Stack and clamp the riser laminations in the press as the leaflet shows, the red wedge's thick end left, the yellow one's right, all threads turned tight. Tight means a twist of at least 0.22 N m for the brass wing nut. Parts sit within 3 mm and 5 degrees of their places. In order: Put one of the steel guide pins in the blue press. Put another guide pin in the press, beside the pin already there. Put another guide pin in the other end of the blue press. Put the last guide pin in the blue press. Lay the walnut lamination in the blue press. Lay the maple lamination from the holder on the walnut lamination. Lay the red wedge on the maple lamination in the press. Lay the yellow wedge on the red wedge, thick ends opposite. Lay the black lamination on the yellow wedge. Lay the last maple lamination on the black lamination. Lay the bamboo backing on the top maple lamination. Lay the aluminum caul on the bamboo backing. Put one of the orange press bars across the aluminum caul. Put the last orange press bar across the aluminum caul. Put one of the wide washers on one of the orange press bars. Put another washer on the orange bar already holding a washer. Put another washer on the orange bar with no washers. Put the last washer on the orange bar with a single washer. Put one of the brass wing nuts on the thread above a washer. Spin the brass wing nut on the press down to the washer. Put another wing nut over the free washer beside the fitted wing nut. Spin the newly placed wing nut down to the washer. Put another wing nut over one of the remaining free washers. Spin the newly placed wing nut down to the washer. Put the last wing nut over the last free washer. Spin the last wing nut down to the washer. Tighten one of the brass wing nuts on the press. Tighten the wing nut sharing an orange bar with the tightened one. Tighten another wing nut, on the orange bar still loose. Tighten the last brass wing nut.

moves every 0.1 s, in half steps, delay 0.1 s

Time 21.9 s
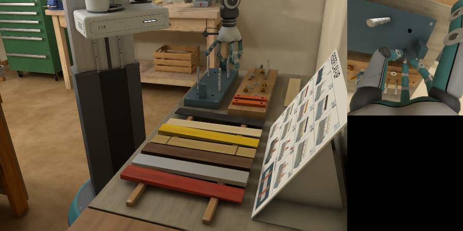C526 R553608599500600500589500546025t500479647i611464630m512516646r488517646l389464630e496460591

R578470490
R604484487
R615492483
R609494483
R596494485
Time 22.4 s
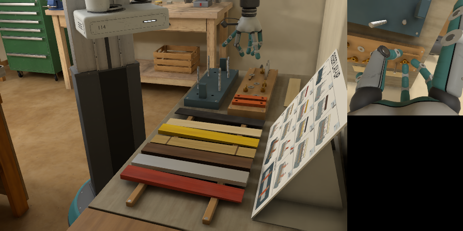C526 R578600595499600500589501546029t500478647i613463629m513518646r487519646l387463629e504470588

R576496488
R554502492
R528510497
R510516500
R500512500
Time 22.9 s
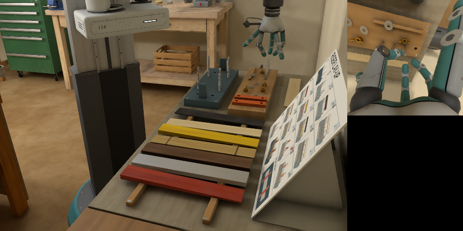C526 R594601593499600500589501546029t500477647i613463629m513518646r487519646l387463629e511480587

hold
hold
hold
hold
R498510502
R498524502
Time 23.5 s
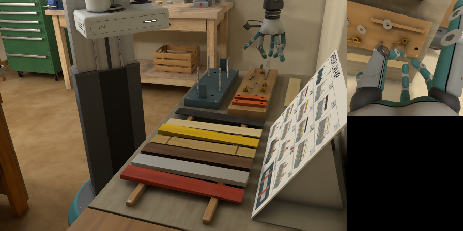C526 R595603593500600500589500546029t500477647i613463629m513518646r487519646l387463629e511481587

R498532502
R498534500500500498500
R498530500
R498522500
R498512500
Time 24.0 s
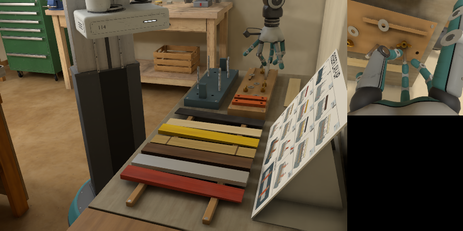C526 R595611593500600500589500546029t500477647i613463629m513518646r487519646l387463629e513485588

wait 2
Rt500502500m499499500r500499500
Rt500505500m497496500r502496500
Rt500508500m495494500r504493500
Rt500505500m494492500r506492500
Rt500505500m497496500r503496500
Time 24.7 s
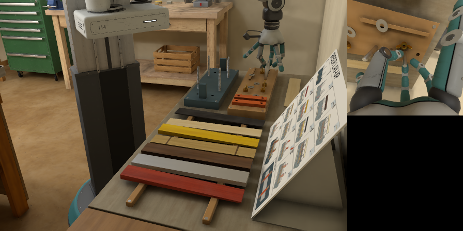C526 R595613593500600500589500546019t500483647i613463629m511514647r489515647l387463629e514487588

Rt500504500m497496500r503496500
Rt500508497i499500501m497495497r503495497l501500501
Rt500501500i500500499m499499500r501499500l500500499
Rt500504498i500501500m497497498r502497498l500501500
Rt500499500i500500499m499500500r500501500l500500499
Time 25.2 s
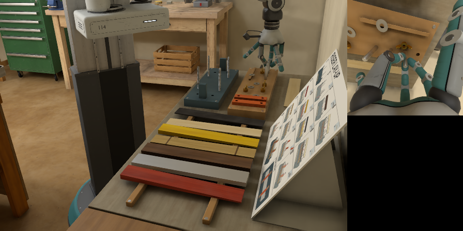C526 R595613593500600500589500546007t500489646i612463630m507509646r493510646l388463630e514487588

Rt500504498i501500499m498497498r502498498l499500499
Rt500507497i499500501m497495497r504495497l501500501
Rt500509495i496501503m496494496r505494496l504501503
R496494500i494502504m495494495r505494496l506502504
R496482500t500507496i494502505m495494496l506502505
